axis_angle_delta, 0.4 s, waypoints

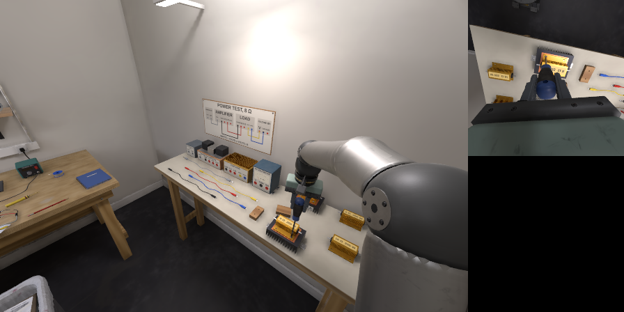R 524 -2 221, 3 -1 -100, 27 96 0, 31. Base. Camera 22 163 684, 87 13 -47, 14 -99 0

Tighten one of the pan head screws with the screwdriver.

position: 0.0 0.1 -0.3; rotation: 0.01 0.01 -1.00 56.0; gripper: 2.2
base: 0.0 0.0 0.0
